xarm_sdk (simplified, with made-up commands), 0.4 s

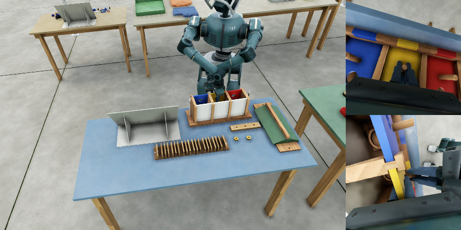R 481 19 109, -1 0 -100, -93 -38 1, 9. L 455 7 80, 71 28 -65, -37 93 0, 12. Base. Camera 1774 73 1203, -69 -20 -69, -23 97 -5
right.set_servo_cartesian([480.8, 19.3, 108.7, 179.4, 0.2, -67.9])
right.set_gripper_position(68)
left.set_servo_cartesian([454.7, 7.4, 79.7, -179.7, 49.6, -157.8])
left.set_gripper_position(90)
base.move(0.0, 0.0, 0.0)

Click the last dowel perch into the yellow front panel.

right.set_servo_cartesian([470.3, 16.2, 108.1, 175.4, -0.2, -68.0])
right.set_gripper_position(0)
left.set_servo_cartesian([466.7, 13.1, 79.3, -180.1, 50.0, -157.6])
left.set_gripper_position(0)
base.move(0.1, -0.2, 0.0)
